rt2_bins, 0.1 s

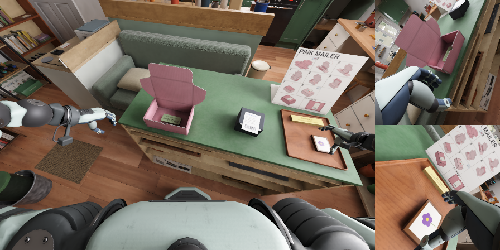R 382 -665 890, 0 1 -100, 98 -20 0, 81, tips 13 -25 94, 18 104 94, 3 103 97, -11 105 92. L 384 317 1016, 1 0 -100, -77 64 -1, 36, tips 13 -15 104, 17 -64 105, 3 -64 105, -11 -64 102. Base. Head 0 57. Camera 122 -1 1440, 54 0 -84, 0 -100 0

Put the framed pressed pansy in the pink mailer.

0 128 128 123 128 128 128 0 128 124 126 128 127 128 128 128 128 128 127 129 128 128 128 128 128 128 140 128 128 128 128 128 128 128 128 128 128 128 128 128 128 128 128 128
